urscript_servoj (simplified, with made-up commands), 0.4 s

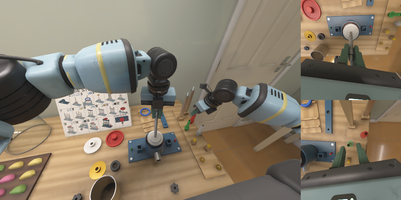R joints 82 68 -59 114 71 -77 28, 506 -348 943, 35 9 -93, 26 -97 0, 30. L joints 128 -3 -93 81 105 -89 68, 439 -99 1054, 0 0 -100, -26 -97 0, 13. Torso joints 438. Base. Head -12 40. Camera 180 -19 1359, 75 -16 -64, -21 -98 0
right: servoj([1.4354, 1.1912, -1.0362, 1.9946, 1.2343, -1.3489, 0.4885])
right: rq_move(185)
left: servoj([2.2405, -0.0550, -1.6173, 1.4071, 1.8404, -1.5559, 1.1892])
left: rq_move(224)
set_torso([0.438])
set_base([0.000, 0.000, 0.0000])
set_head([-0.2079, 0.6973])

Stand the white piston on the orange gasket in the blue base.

right: servoj([1.4366, 1.1915, -1.0351, 1.9956, 1.2341, -1.3492, 0.4892])
left: servoj([2.2384, -0.0518, -1.6177, 1.4097, 1.8377, -1.5547, 1.1882])
left: rq_move(255)
set_head([-0.2096, 0.6961])
